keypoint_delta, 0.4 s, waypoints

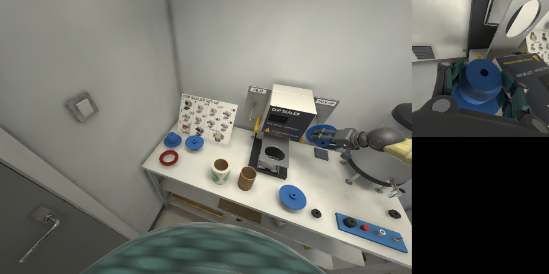R 570 545 514, -18 71 68, -81 -50 30, 74. Base. Camera 843, 0 72 70, 100 0 0

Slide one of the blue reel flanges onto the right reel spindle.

R529500576492496502509505498 B500500500
